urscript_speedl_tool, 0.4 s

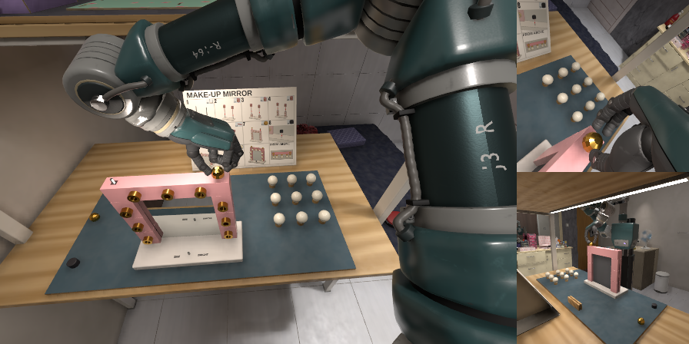R -84 290 308, 0 100 0, 91 0 41, 22, tips 13 28 124, 24 66 125, 6 65 125, -10 41 56, -22 42 51. Base. Head -17 45. Camera 592, 0 71 71, 100 0 0

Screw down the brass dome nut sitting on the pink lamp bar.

speedl(in_tool([-0.004, 0.001, 0.000, 0.00, -0.01, -1.93]), a=5)
rq_move(171)
set_thumb([0.004, -0.005, 0.000])
set_index([-0.003, 0.006, 0.000])
set_middle([0.000, 0.005, 0.000])
set_ring([0.000, -0.001, 0.012])
set_little([0.000, -0.005, 0.011])
set_base([0.000, 0.000, 0.000])
set_head([0.00, 0.00])
